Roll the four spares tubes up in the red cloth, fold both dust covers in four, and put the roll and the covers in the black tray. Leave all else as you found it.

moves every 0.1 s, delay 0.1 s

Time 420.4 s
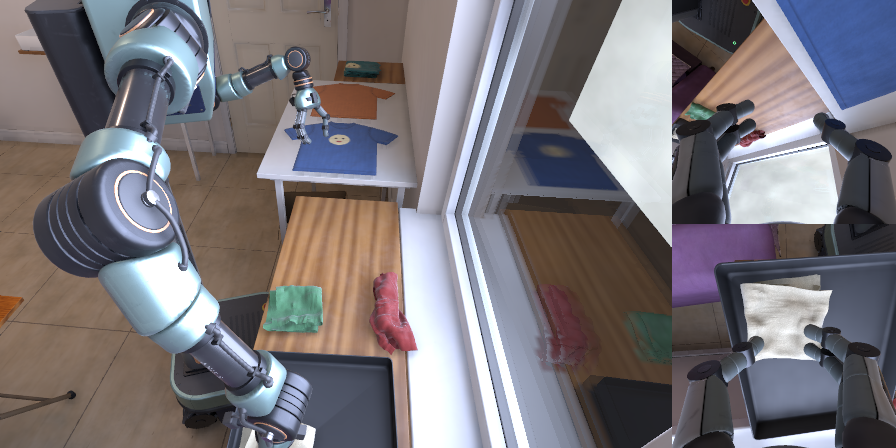C541 R474690314482598509509493599044t500469645i512530647m488530647e443565321 L486654528522592467573507568065t500542645i512460646m488460646e397624545

R516499537498500503500
R514499541497500501500
R511499544497500500500
R508499544498500498500
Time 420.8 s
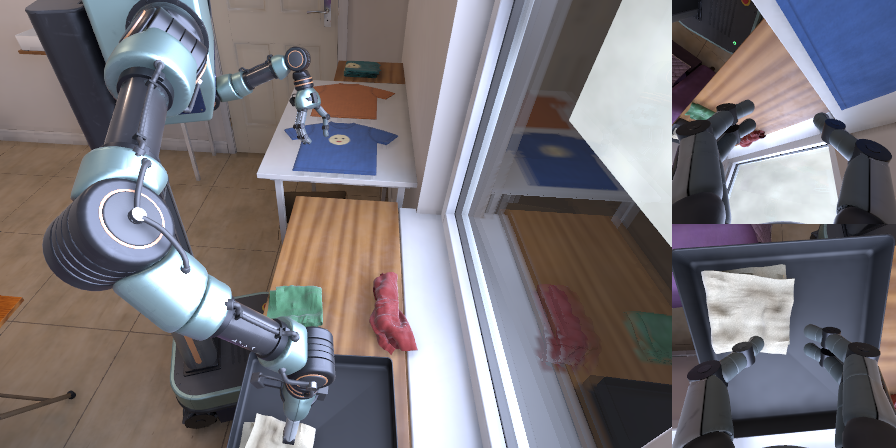C541 R481690332481598505509497600044t500469645i512530647m488530647e439573323 L486654528522592467573507568065t500542645i512460646m488460646e397624545

R506499545498500497500
R503499545498500497500
R501499545499500497500
R499499545499500497500
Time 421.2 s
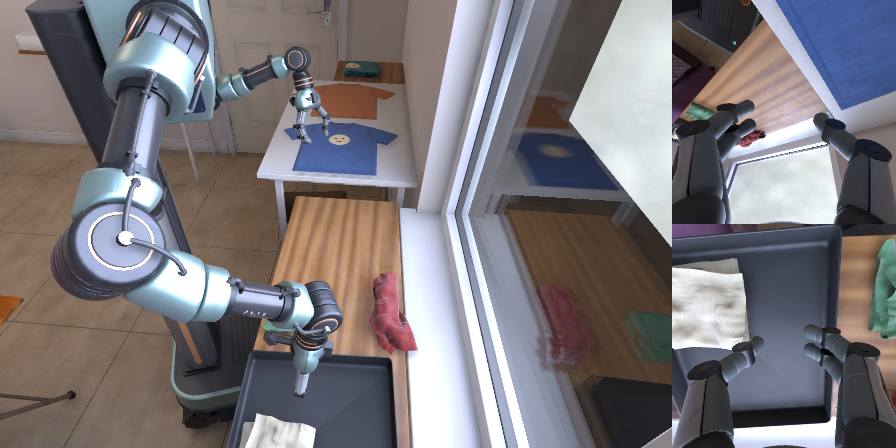C541 R483690349484599502509499600044t500469645i512530647m488530647e432584326 L486654528522592467573507568065t500542645i512460646m488460646e397624545

R497500545499500497500
R496500545499500497500
R495500544500500497500
R494500545500500497500
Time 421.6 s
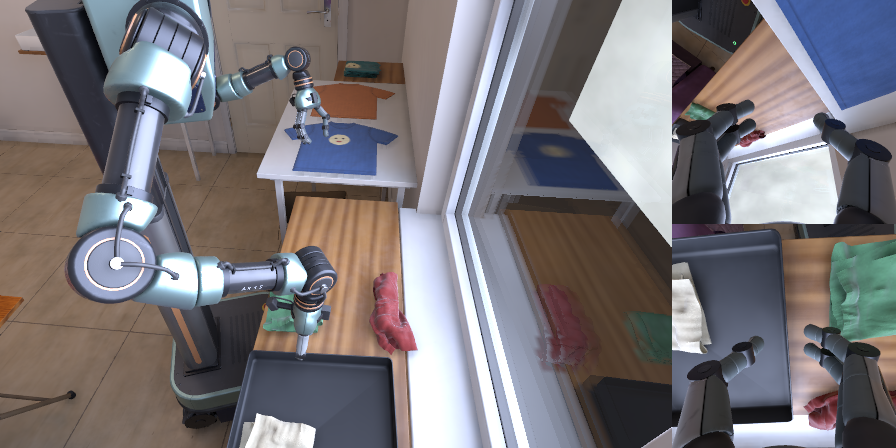C541 R482690371489599501509500600044t500469645i512530647m488530647e423600337 L486654528522592467573507568065t500542645i512460646m488460646e397624545

R493500545500499497500
R494501544500499496500
R493501543500500496500
R492502544500500497500
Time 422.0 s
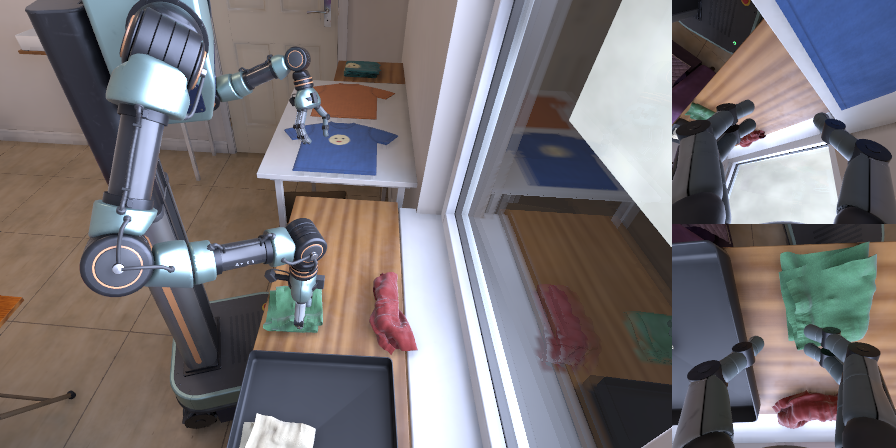C541 R480691390495600501508500600044t500469645i512530647m488530647e412615357 L486654528522592467573507568065t500542645i512460646m488460646e397624545

R491503544499500497500
R490504544500500497500
R489504543500500497500
R491503534500500497500
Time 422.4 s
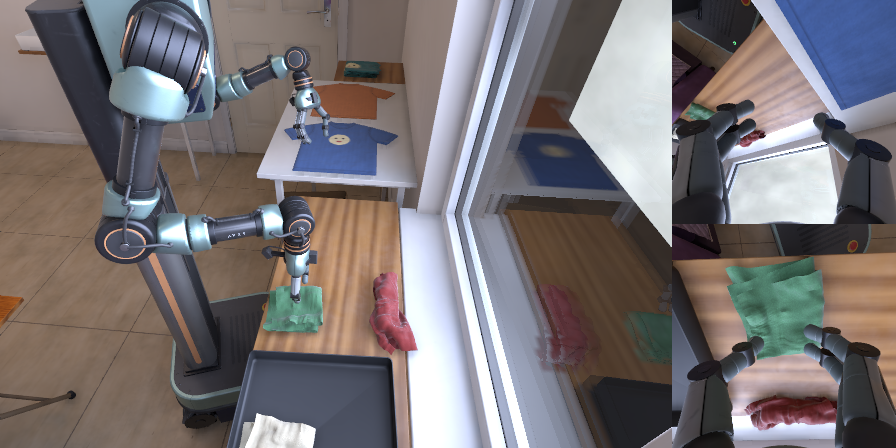C541 R476693407498600500508500600044t500469645i512530647m488530647e401623387 L486654528522592467573507568065t500542645i512460646m488460646e397624545

R493502524
R496502512500500499500
hold
hold
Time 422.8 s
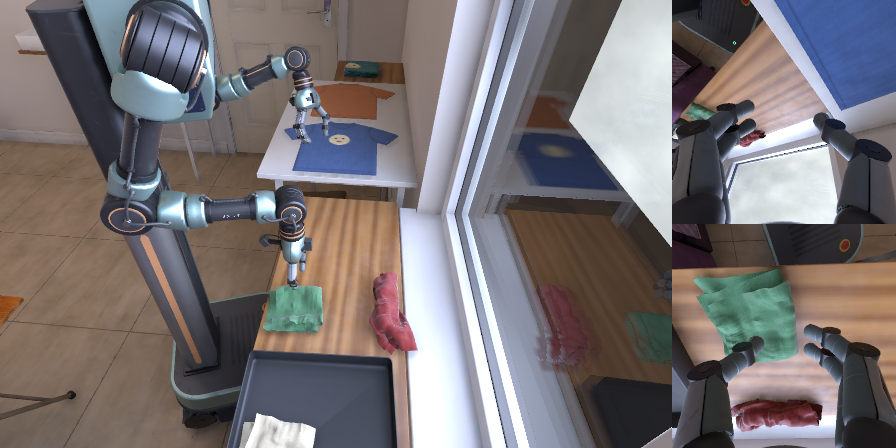C541 R475693414500600500508500600044t500469645i512530647m488530647e398622398 L486654529522592467573507568065t500542645i512460646m488460646e397624545

hold
hold
hold
hold
R499500498
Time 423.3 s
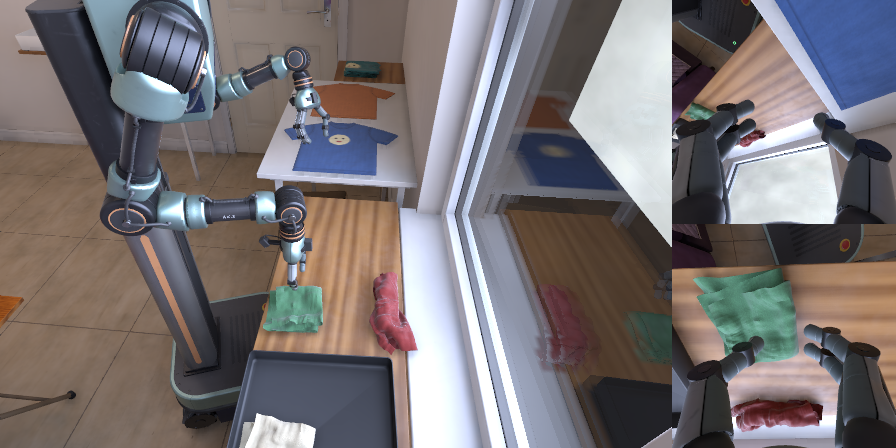C541 R475693414500600500508500600044t500469645i512530647m488530647e398622398 L486654529522592467573507568065t500542645i512460646m488460646e397624545

hold
hold
hold
R500504500500499500500
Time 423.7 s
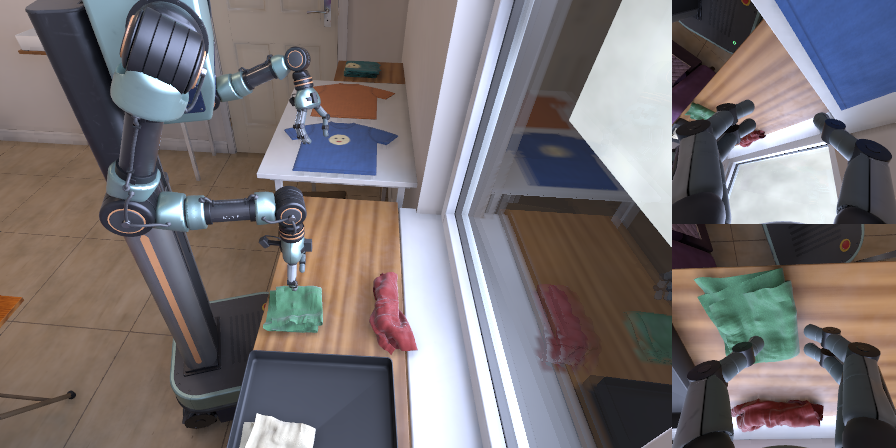C541 R475694413500600500508500600044t500469645i512530647m488530647e398622398 L486654528522592467573507568065t500542645i512460646m488460646e397624545

R500509500499497500500
R499514500499495500500
R499517500499493500500
R500516500499494500500
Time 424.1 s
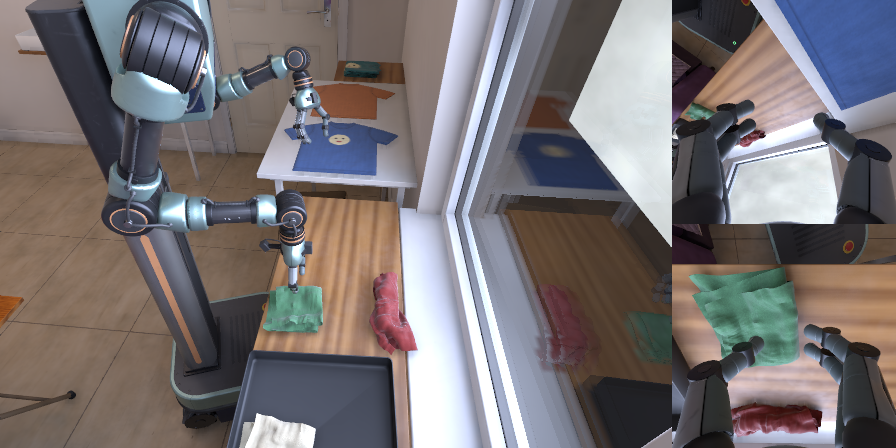C541 R475698413500600499503501600044t500469645i512530647m488530647e399623398 L486654529522592467573507568065t500542645i512460646m488460646e397624545

R500515500499496500500
R499513500
R499511499500499499500
R500509499
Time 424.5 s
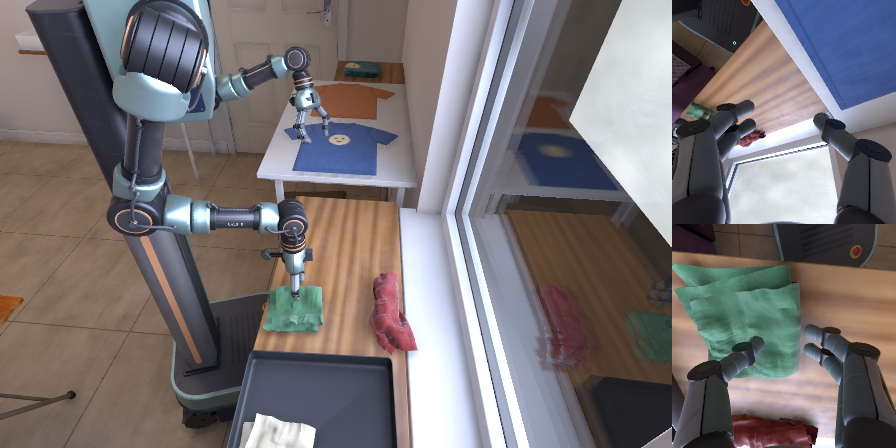C541 R475705413500600497497503600044t500469645i512530647m488530647e401623399 L486654529522592467573507568065t500542645i512460646m488460646e397624545

R499508499500500500500
R499507500
R500506500
R500504499
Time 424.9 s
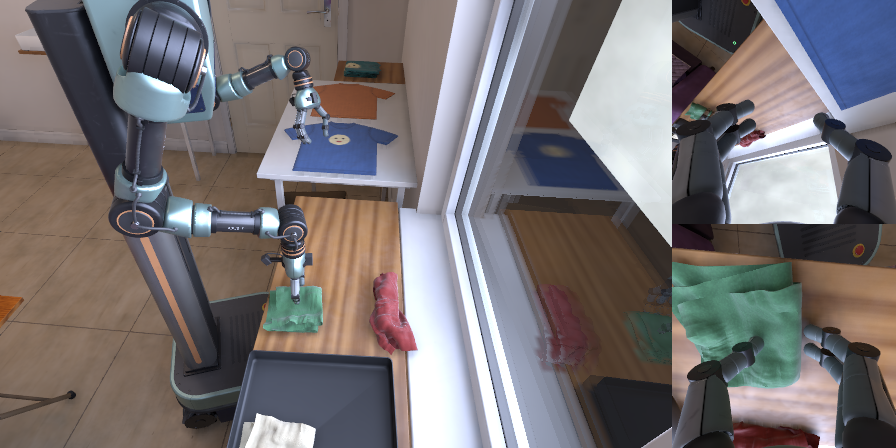C541 R475708413500600497497503600044t500469645i512530647m488530647e402624399 L486654528522592467573507568065t500542645i512460646m488460646e397624545

R500502499
hold
hold
hold
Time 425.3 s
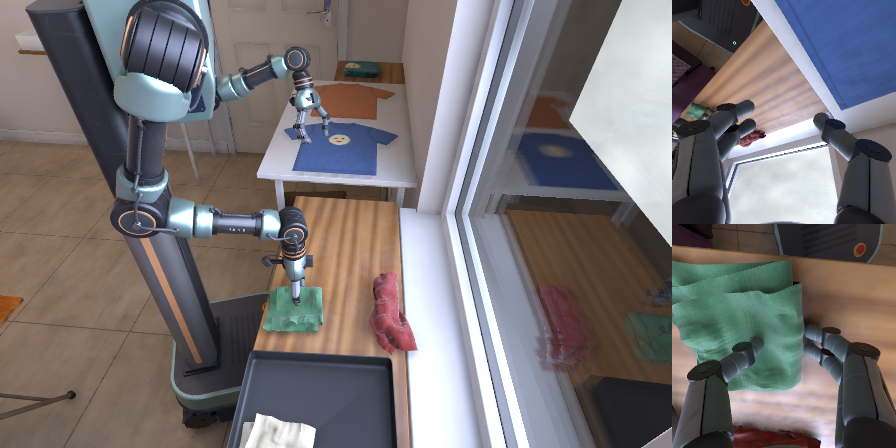C541 R475709413500600497497503600044t500469645i512530647m488530647e402624399 L486654529522592467573507568065t500542645i512460646m488460646e397624545

R499500498t500505500i500494500m500495500
R499500497
R499500496t500505500m500495500
R500500496t500505500i500494500m500495500
R500500497t500505500i500494500m500495500
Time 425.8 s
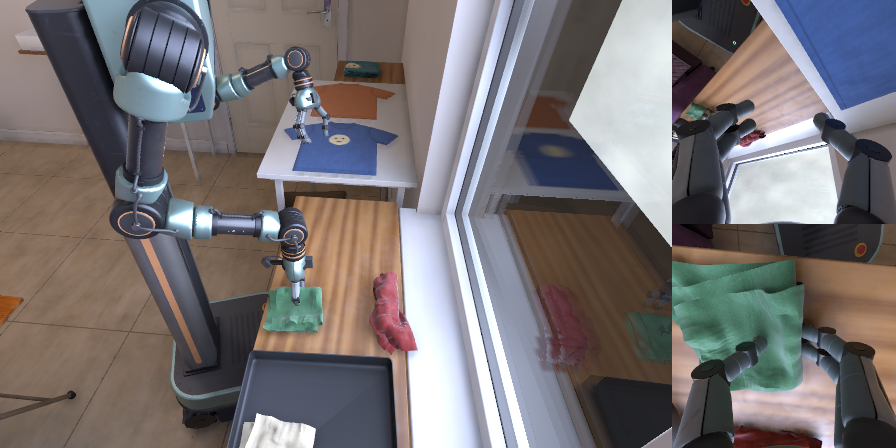C541 R475710412500600497497503600034t500474645i512524647m488525647e402624397 L486654529522592467573507568065t500542645i512460646m488460646e397624545

R499500497t500505500i500494500m500495500
R499500497t500505500i500494500m500495500
R500500496t500505500i500494500m500495500
R500500496t500505500i500494500m500495500
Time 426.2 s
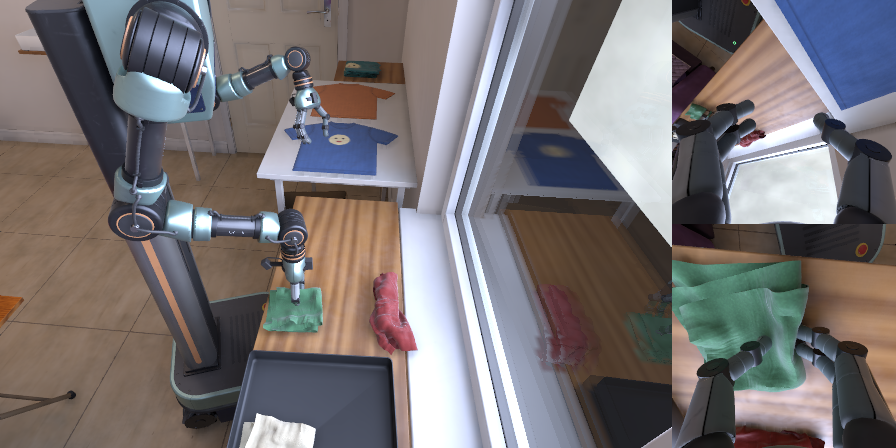C541 R475710411500600497497503600023t500479645i512518647m488520647e402624396 L486654529522592467573507568065t500542645i512460646m488460646e397624545

R500500496t500505500i500494500m500495500
R500500497t500505500i500494500m500495500
R500500497t500505500i500494500m500495500
R500500497t500505500i500494499m500495500
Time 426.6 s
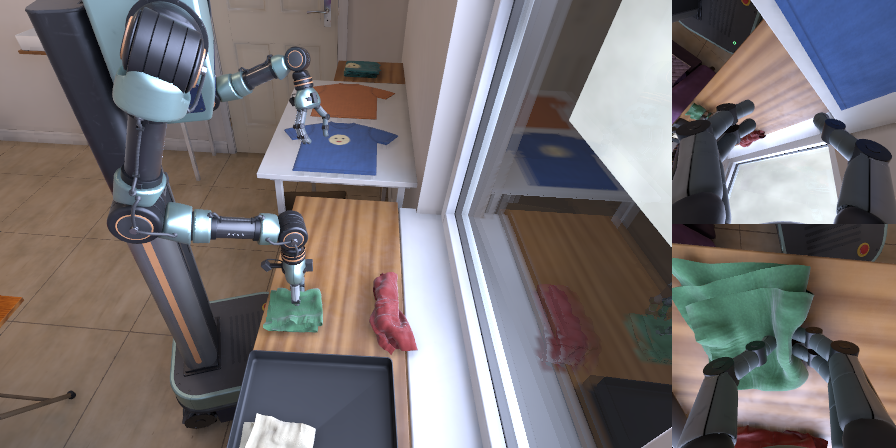C541 R475710409500600497497503600010t500485645i512510647m488514647e402624394 L485654528522592467573507568065t500542645i512460646m488460646e397624545

R500500497t500505500i500494499m500495500
R500500496t500505500i500494500m500494500
R500501496t500505500i500494500m500494500
Rt500506499i500493499m500494499
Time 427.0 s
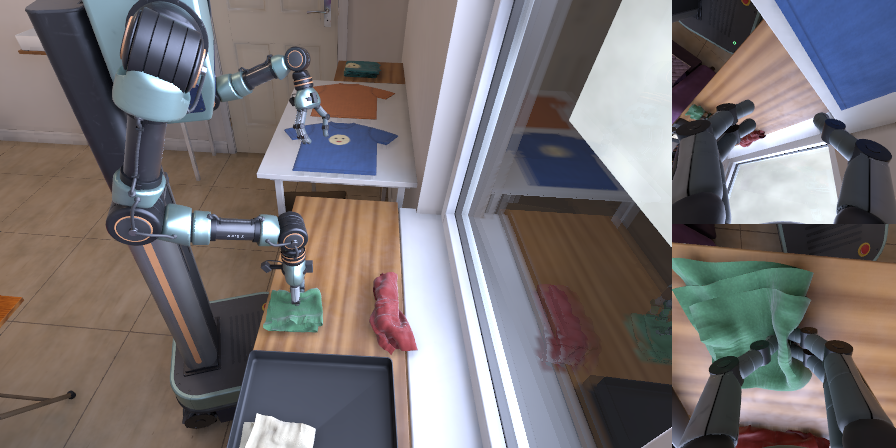C541 R475709408500600497497503600004t500488646i512508648m488510647e402624393 L485654529522592467573507568065t500542645i512460646m488460646e397624545

Rt500501499i500495498m500492499
R499501499m500491499
Rt500511496i500488495m500491496
Rt500520491i500482492m500486492
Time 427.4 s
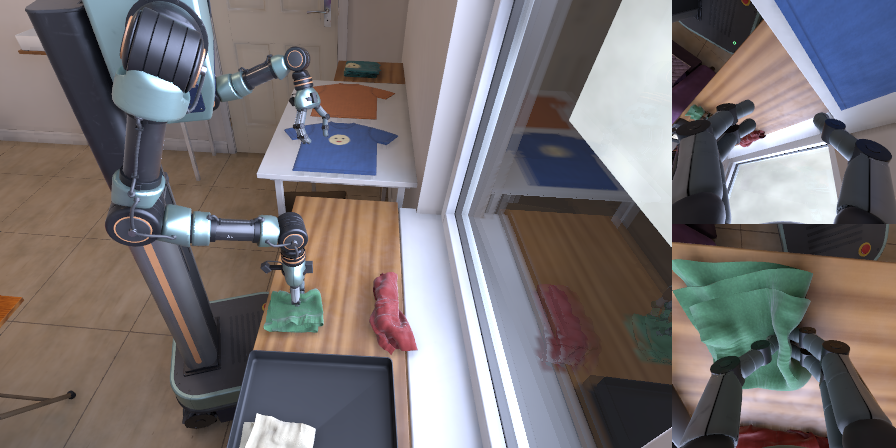C541 R475709408500600497497503600003t500487646i512507648m488507649e402624392 L485654529522592467573507568065t500542645i512460646m488460646e397624545

Rt500527486i500477488m500481489
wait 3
R500499500
R500496500
R500492499
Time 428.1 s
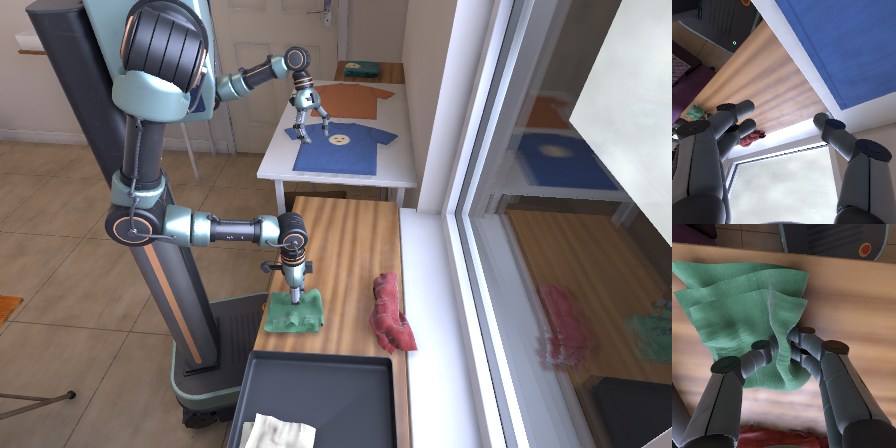C541 R475709408500600497497503600001t500489646i512507648m488508648e402624392 L486654528522592467573507568065t500542645i512460646m488460646e397624545

R499489498
R499487498
R500486498
R500485498
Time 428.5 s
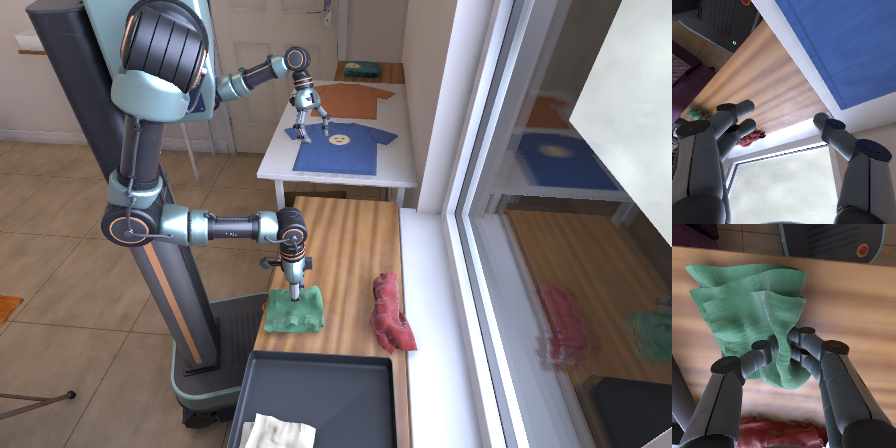C541 R475703407500600498497502600001t500489646i512507648m488508648e401623391 L486654528522592467573507568065t500542645i512460646m488460646e397624545

R500484497
R500483496
R501482495
R501481494
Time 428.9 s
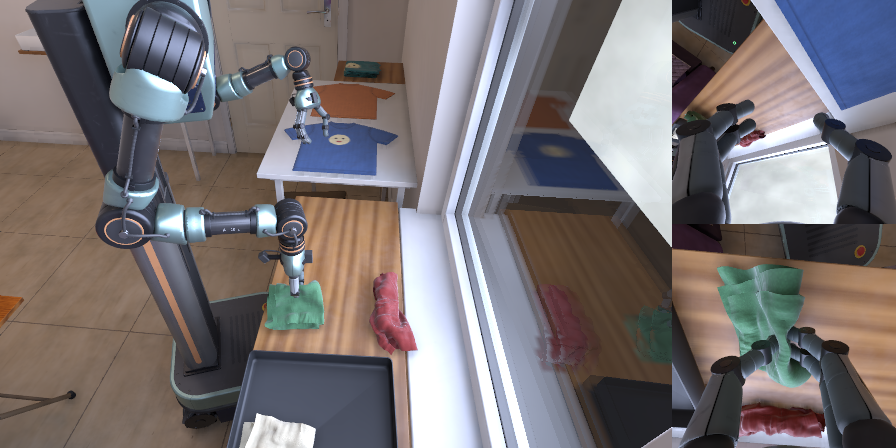C541 R476695406500600498497502600001t500489646i512507648m488508648e400622388 L486654529522592467573507568065t500542645i512460646m488460646e397624545

R500480494
R500480493
R501480492
R502480491499500500500
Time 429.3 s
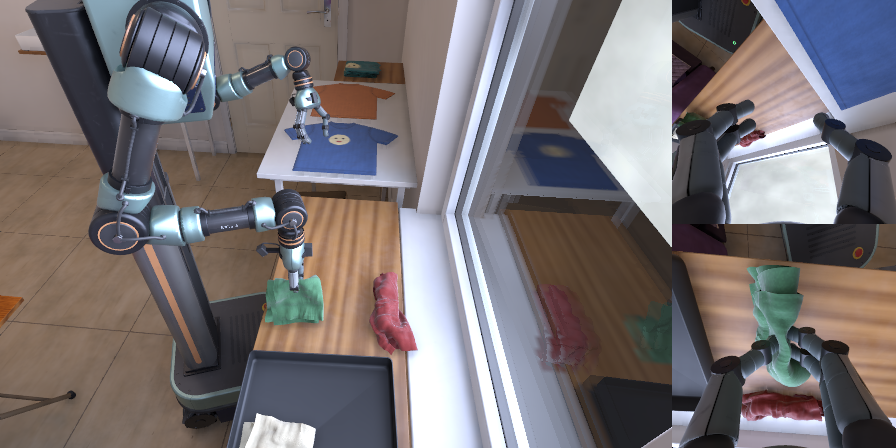C541 R476686402500600497497503600001t500489646i512507648m488508648e400621382 L486654528522592467573507568065t500542645i512460646m488460646e397624545

R501480490
R501479489499500501500
R501480488499500501500
R501484490499500500500
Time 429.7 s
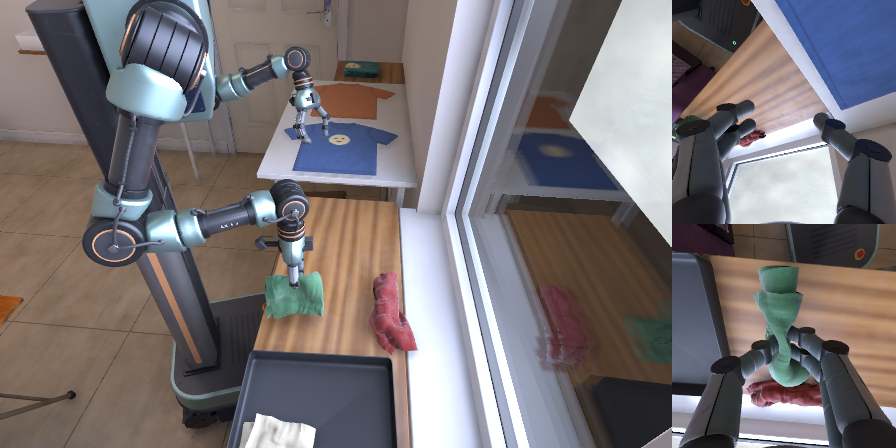C541 R477678398500600496497504600001t500489646i512507648m488508648e402619372 L486654528522592467573507568065t500542645i512460646m488460646e397624545

R500487492499500500500
R500493496499500500500
hold
hold
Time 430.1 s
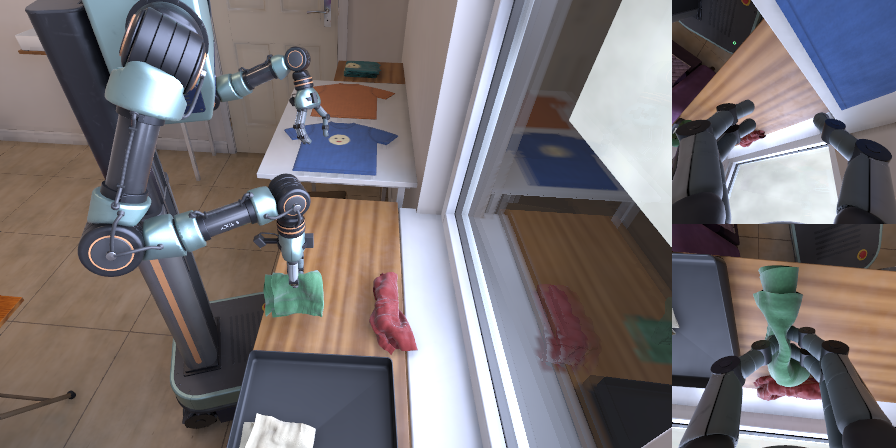C541 R477676396500600495497505600001t500489646i512507648m488508648e404618368 L486654528522592467573507568065t500542645i512460646m488460646e397624545

hold
hold
hold
hold
